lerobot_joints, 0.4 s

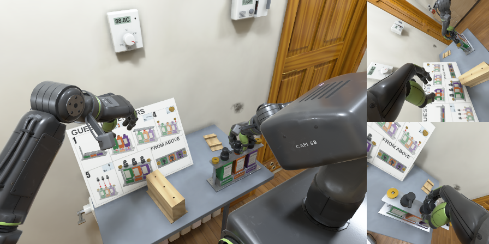R joints 101 55 -93 137 62 -87 88, 403 -171 1049, -1 1 -100, 100 -9 -1, 23, tips 14 28 124, 24 66 125, 5 67 124, -10 42 56, -22 42 51. L joints 118 67 -78 108 113 -70 -29, 442 222 1269, 43 1 -90, -30 94 -14, 31, tips 15 -24 124, 24 -70 125, 6 -70 125, -10 -40 66, -21 -39 60. Torso joints 451. Base. Camera -63 295 1625, 73 -37 -58, -48 -87 -4
{"right_j1.pos": 100.9, "right_j2.pos": 54.6, "right_j3.pos": -93.3, "right_j4.pos": 136.7, "right_j5.pos": 62.0, "right_j6.pos": -87.1, "right_j7.pos": 88.3, "right_grip.pos": 24, "right_thumb_x.pos": 14.0, "right_thumb_y.pos": 28.4, "right_thumb_z.pos": 123.5, "right_index_x.pos": 24.3, "right_index_y.pos": 66.0, "right_index_z.pos": 124.7, "right_middle_x.pos": 5.5, "right_middle_y.pos": 66.8, "right_middle_z.pos": 123.9, "right_ring_x.pos": -10.2, "right_ring_y.pos": 42.0, "right_ring_z.pos": 56.3, "right_little_x.pos": -21.9, "right_little_y.pos": 41.7, "right_little_z.pos": 51.4, "left_j1.pos": 117.7, "left_j2.pos": 66.6, "left_j3.pos": -78.1, "left_j4.pos": 108.5, "left_j5.pos": 112.6, "left_j6.pos": -70.4, "left_j7.pos": -29.4, "left_grip.pos": 32, "left_thumb_x.pos": 15.4, "left_thumb_y.pos": -23.9, "left_thumb_z.pos": 123.9, "left_index_x.pos": 23.7, "left_index_y.pos": -70.3, "left_index_z.pos": 125.1, "left_middle_x.pos": 6.3, "left_middle_y.pos": -69.6, "left_middle_z.pos": 125.2, "left_ring_x.pos": -9.7, "left_ring_y.pos": -39.8, "left_ring_z.pos": 66.4, "left_little_x.pos": -21.3, "left_little_y.pos": -38.9, "left_little_z.pos": 59.6, "t1.pos": 451.5, "forward.pos": 0.0, "left.pos": 0.0, "turn_left.pos": 0.0}

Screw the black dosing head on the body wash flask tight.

{"right_j1.pos": 109.6, "right_j2.pos": 36.4, "right_j3.pos": -103.5, "right_j4.pos": 127.4, "right_j5.pos": 76.4, "right_j6.pos": -105.8, "right_j7.pos": 134.9, "right_grip.pos": 9, "right_thumb_x.pos": 15.6, "right_thumb_y.pos": 37.3, "right_thumb_z.pos": 121.6, "right_index_x.pos": 23.2, "right_index_y.pos": 62.0, "right_index_z.pos": 123.7, "right_middle_x.pos": 5.4, "right_middle_y.pos": 62.7, "right_middle_z.pos": 122.8, "right_ring_x.pos": -10.4, "right_ring_y.pos": 42.1, "right_ring_z.pos": 56.3, "right_little_x.pos": -21.7, "right_little_y.pos": 41.6, "right_little_z.pos": 50.6, "left_j1.pos": 117.9, "left_j2.pos": 66.6, "left_j3.pos": -78.1, "left_j4.pos": 108.4, "left_j5.pos": 112.7, "left_j6.pos": -70.5, "left_j7.pos": -29.3, "left_grip.pos": 33, "left_thumb_x.pos": 15.2, "left_thumb_y.pos": -23.7, "left_thumb_z.pos": 123.9, "left_index_x.pos": 23.1, "left_index_y.pos": -70.0, "left_index_z.pos": 125.2, "left_middle_x.pos": 6.3, "left_middle_y.pos": -69.4, "left_middle_z.pos": 125.1, "left_ring_x.pos": -9.7, "left_ring_y.pos": -39.7, "left_ring_z.pos": 66.4, "left_little_x.pos": -21.3, "left_little_y.pos": -39.8, "left_little_z.pos": 58.9, "t1.pos": 450.1, "forward.pos": -0.1, "left.pos": -0.1, "turn_left.pos": 0.0}
